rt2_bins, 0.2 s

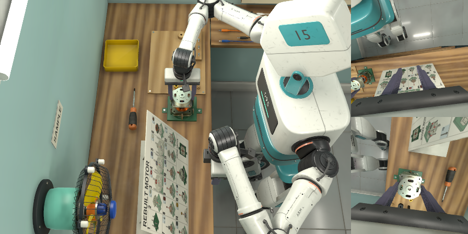R 385 -216 119, 0 0 -100, 99 -15 0, 74. L 339 176 283, 0 0 -100, 16 99 0, 51. Base. Camera 526 628 1578, -6 -46 -89, -99 14 -1

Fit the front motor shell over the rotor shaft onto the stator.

0 128 128 117 128 128 128 129 128 128 128 128 128 128 154 128 128 128
